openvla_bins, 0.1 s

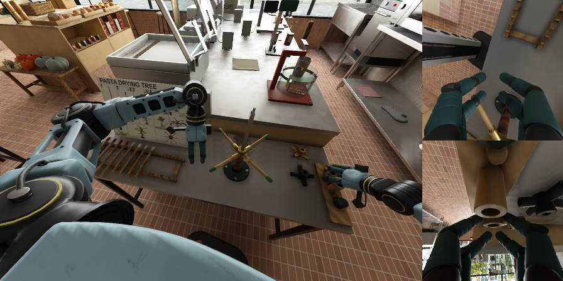R 497 124 574, 3 -9 100, -100 -3 2, 29, tips 18 -22 131, 19 24 131, -19 12 131, -19 -9 131. L -50 59 507, -2 87 49, -12 -49 86, 21, tips 19 19 131, 19 -18 131, -19 -19 131, -19 19 131. Base. Camera 1371, 0 -63 -78

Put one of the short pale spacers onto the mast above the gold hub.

128 128 128 128 128 128 61 128 130 128 128 125 127 128 125 127 128 129 127 117 127 131 130 137 138 48 128 128 128 128 128 128 128 128 128 128 128 128 128 128 128
